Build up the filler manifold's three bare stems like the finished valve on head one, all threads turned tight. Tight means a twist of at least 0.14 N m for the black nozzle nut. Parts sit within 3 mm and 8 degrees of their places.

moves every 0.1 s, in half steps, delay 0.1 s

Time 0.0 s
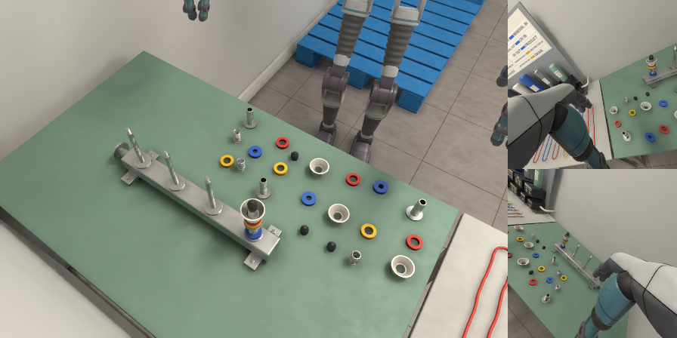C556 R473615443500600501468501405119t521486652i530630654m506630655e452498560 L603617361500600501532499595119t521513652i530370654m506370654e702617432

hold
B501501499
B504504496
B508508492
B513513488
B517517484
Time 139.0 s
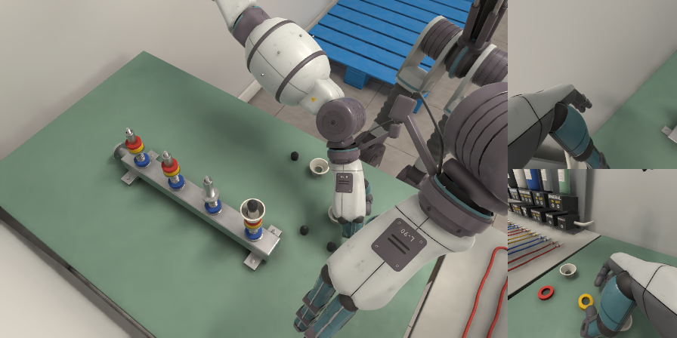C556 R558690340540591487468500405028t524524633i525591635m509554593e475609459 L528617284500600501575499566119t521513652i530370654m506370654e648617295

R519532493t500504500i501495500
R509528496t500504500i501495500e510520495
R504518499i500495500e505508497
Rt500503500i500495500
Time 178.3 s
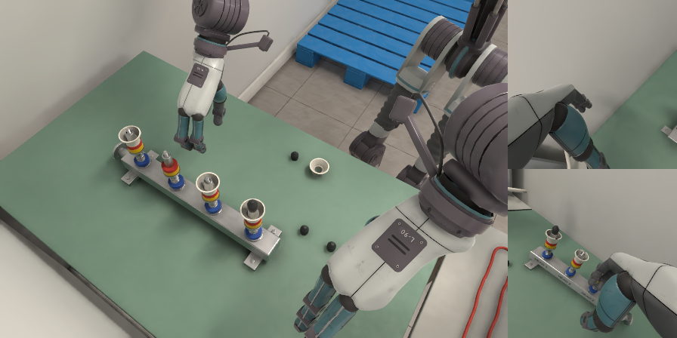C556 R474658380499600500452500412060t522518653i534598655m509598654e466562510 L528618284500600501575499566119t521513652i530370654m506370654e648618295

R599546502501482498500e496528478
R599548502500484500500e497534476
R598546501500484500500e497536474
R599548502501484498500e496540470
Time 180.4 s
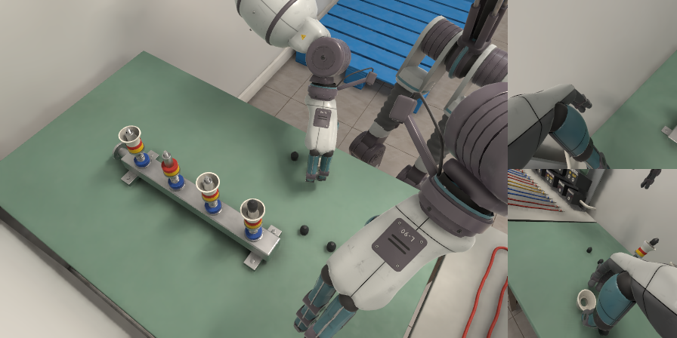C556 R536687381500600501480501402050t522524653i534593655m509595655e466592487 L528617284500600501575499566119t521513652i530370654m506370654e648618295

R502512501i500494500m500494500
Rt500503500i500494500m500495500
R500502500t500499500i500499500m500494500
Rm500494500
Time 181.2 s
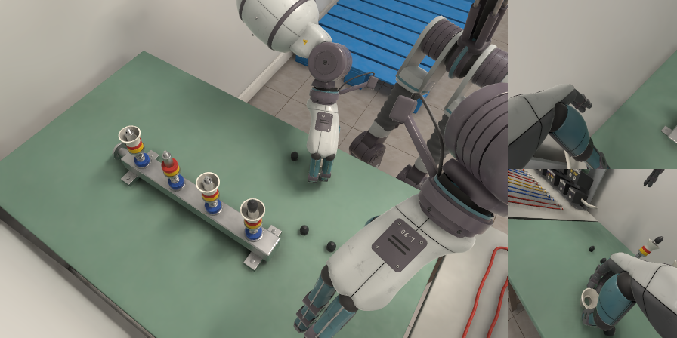C556 R536689381500600501480501402041t521525653i534587655m509587654e467594486 L528618284500600501575499566119t521513652i530370654m506370654e648618295

Ri499494499m500496499
R496488501e498484501
R488472499t501510498e494472505
R466454494500502500500e491458516
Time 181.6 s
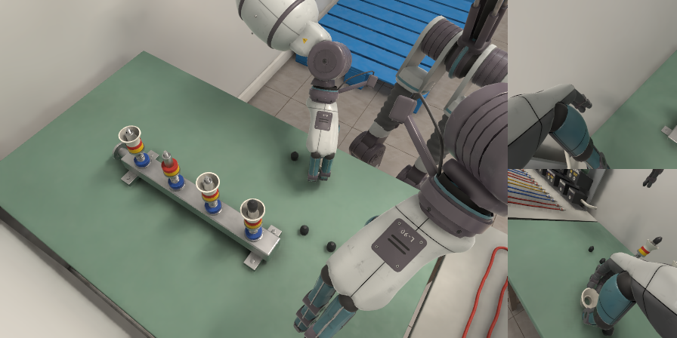C556 R536688381500600501480501402040t521526653i534587655m509586654e467593486 L528618284500600501575499566119t521513652i530370654m506370654e648618295

R446446493500506500500e490448526
R428438489500508500500t501511498i499493499e490440533
R420438489500510500500e494438534
R415442490500512500500e496444534
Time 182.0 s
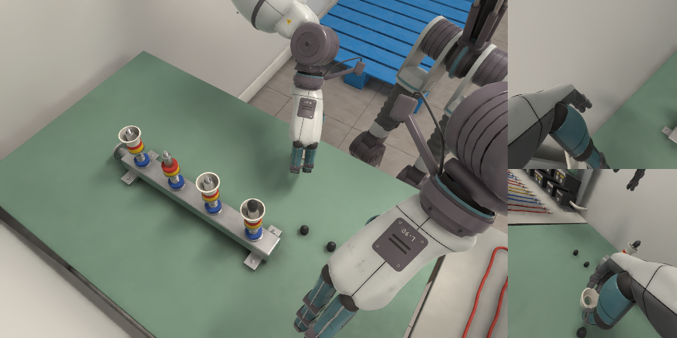C556 R523676379500600500476500403040t521526653i534587655m509586654e465583491 L528617284500600501575499566119t521513652i530370654m506370654e648617295

R412440487500512500500t501512498i499492498m500496499e497446530
R412448487502512501500e498454527
R410448486500514500500m499495499e501458525
R410446486499514502500e502458521
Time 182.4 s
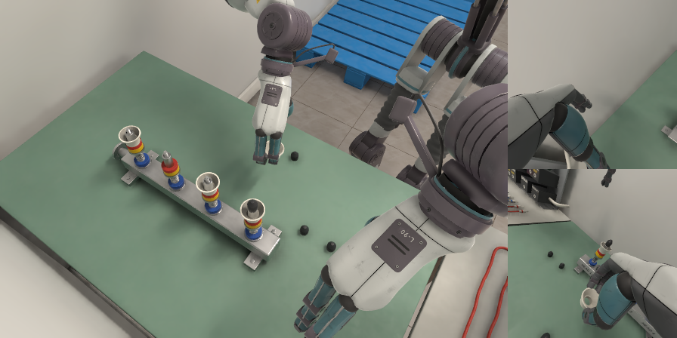C556 R505664376500600500467500406040t521526653i534587655m509586654e464571498 L528617284500600501575499566119t521513652i530370654m506370654e648618295

R412452489500514500500e503464520
R410452488500514500500e502466515
R408454488499512502500e502470513
R406458487501512502500e501474504
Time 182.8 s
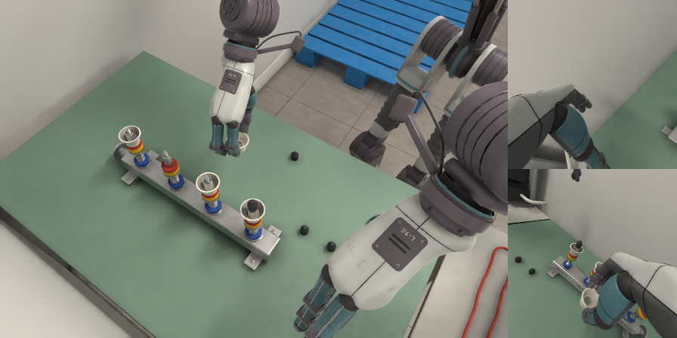C556 R485653373500600500457500410040t521526653i534587655m508586654e465563502 L528618284500600501575499566119t521513652i530370654m506370654e648617295

R404456485499512502500e501474502
R406466487500512500500e501480498
R402466486500512500500
R404476486500512500500
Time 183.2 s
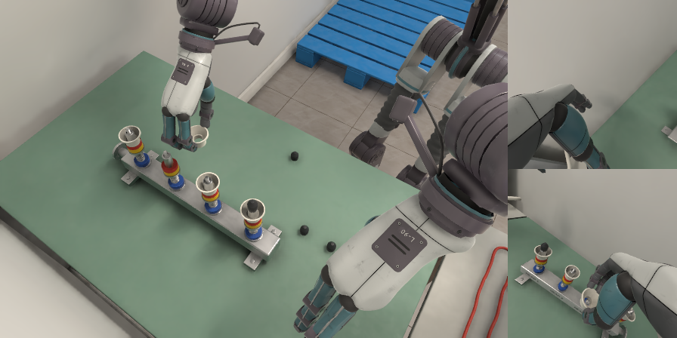C556 R464645370500600500450500414040t521526653i534587655m508586654e465558503 L528617284500600501575499566119t521513652i530370654m506370654e648618295

R408484488499510502500
R428492489499506502500e498492485
R450496492
R472498496
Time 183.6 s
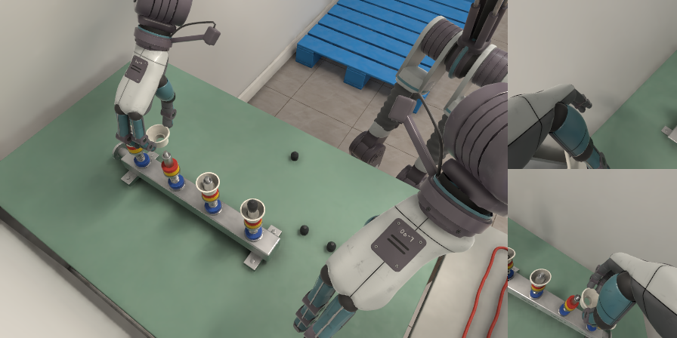C556 R448642368500600501445501417040t521526653i534587655m508586654e465556501 L528618284500600501575499566119t521513652i530370654m506370654e648618295

hold
hold
hold
hold
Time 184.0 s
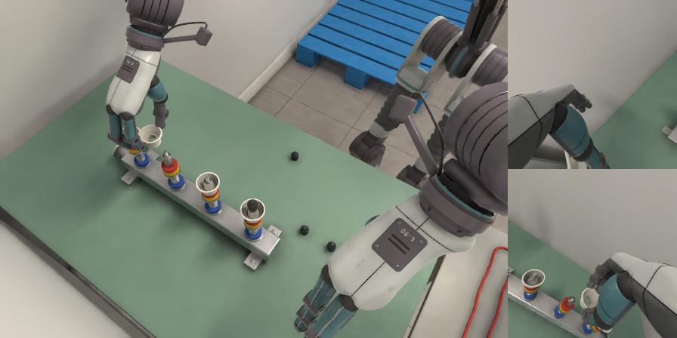C556 R444642367500600500445500417040t521526653i534587655m508586654e465556500 L528617284500600501575499566119t521513652i530370654m506370654e648618295

hold
R513504491
R526506483
R529510479
R522512481
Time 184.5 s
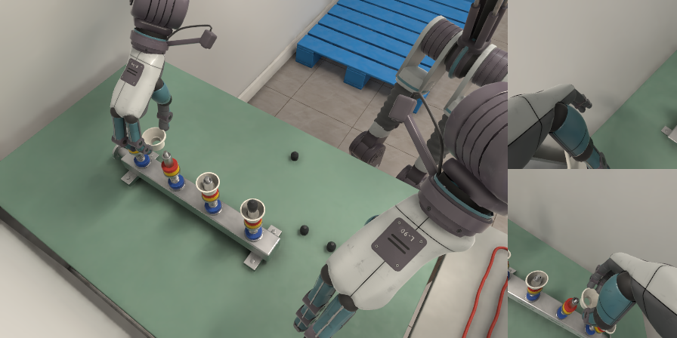C556 R447643365500600500445500417040t521526653i534587655m508586654e465556498 L528617284500600501575499566119t521513652i530370654m506370654e648618295

R514518489
R505522497
R500524500
R498522499e500504494
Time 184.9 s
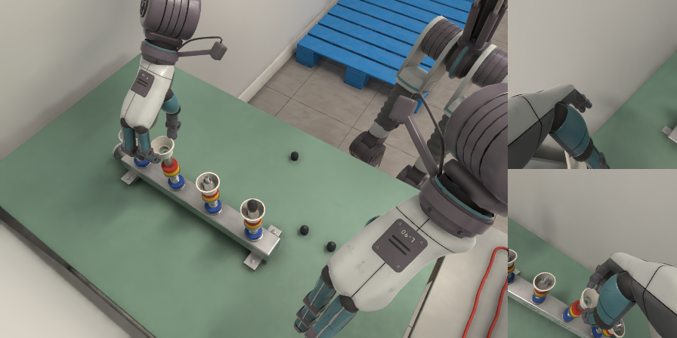C556 R450646363500600501445500417040t521526653i534587655m508586654e464558496 L528618284500600501575499566119t521513652i530370654m506370654e648618295

R498526499
R500530500
R500536500
R498530499t501509499i499494499m500497499
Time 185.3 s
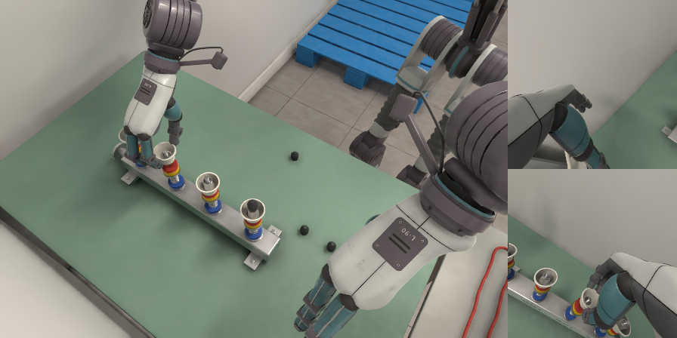C556 R450651363500600500445500417040t521526653i534587655m508586654e464560494 L528617284500600501575499566119t521513652i530370654m506370654e648617296

R500518500t500503500i500498500m500499500
R500510500t500500499i500501500m500501500
R500506500t500500499
Rt500499500i500501500m500501500
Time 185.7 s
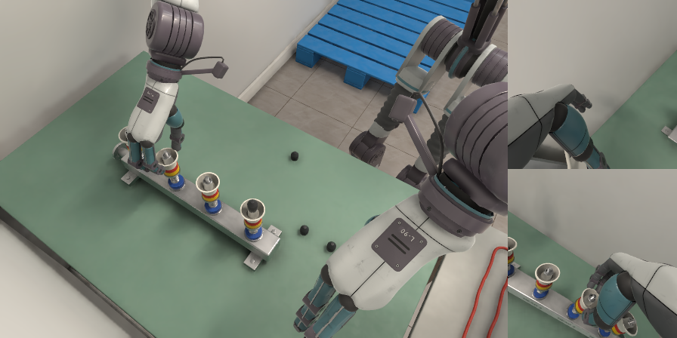C556 R450656363500600500445500417042t521525653i534587655m509586655e464563494 L528617284500600501575499566119t521513652i530370654m506370654e648617295

Ri500501500m500501500
Rt500497501i500503500m500503500
Rt500495500i500508500m500509500
Rt500494500i500509500m500510500
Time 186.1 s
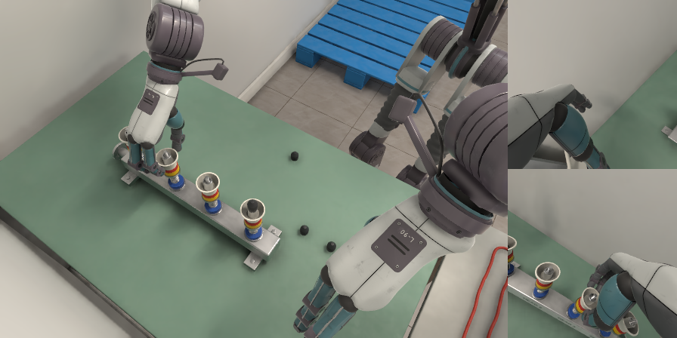C556 R450657363500600500445500417045t521523653i534589655m509588655e464563494 L528618284500600501575499566119t521513652i530370654m506370654e648617295

Rt500496500
hold
R502496499
R512484495
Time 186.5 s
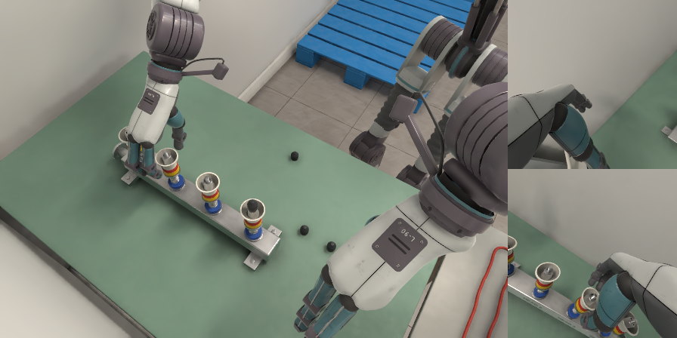C556 R450656363500600500445500417060t521518653i534598655m509597655e464563494 L528617284500600501575499566119t521513652i530370654m506370654e648617295

R528470489e500482494
R554462480500494500500e500476487
R577460472500488500500t500505500i500497500m500497500e499478477
R589462466500484500500t500509500i500494500m500494500e498482472
